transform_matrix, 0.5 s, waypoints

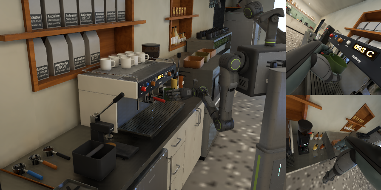R 699 8 882, 0 0 -100, 100 0 0, 114, tips 18 -13 147, 25 124 148, 5 125 149, -15 125 145, -33 123 122. L 467 487 262, 62 76 -22, 70 -65 -27, 74, tips 18 -9 148, 25 -103 149, 5 -99 149, -15 -95 145, -33 -98 130. Camera -1355 1319 892, 90 -31 -31, -32 -95 0
right matrix: -0.001 1.000 -0.003 0.699 1.000 0.001 -0.002 0.008 -0.002 -0.003 -1.000 0.882; gripper: 0.114; thumb: 0.018 -0.013 0.147; index: 0.025 0.124 0.148; middle: 0.005 0.125 0.149; ring: -0.015 0.125 0.145; little: -0.033 0.123 0.122
left matrix: 0.351 0.705 0.617 0.467 -0.013 -0.655 0.756 0.487 0.936 -0.273 -0.220 0.262; gripper: 0.074; thumb: 0.018 -0.009 0.148; index: 0.025 -0.103 0.149; middle: 0.005 -0.099 0.149; ring: -0.015 -0.095 0.145; little: -0.033 -0.098 0.130

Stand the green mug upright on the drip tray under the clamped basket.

left matrix: 0.363 0.665 0.653 0.470 -0.017 -0.696 0.718 0.543 0.931 -0.272 -0.242 0.151; gripper: 0.059; thumb: 0.021 -0.044 0.143; index: 0.025 -0.082 0.148; middle: 0.005 -0.090 0.148; ring: -0.015 -0.093 0.145
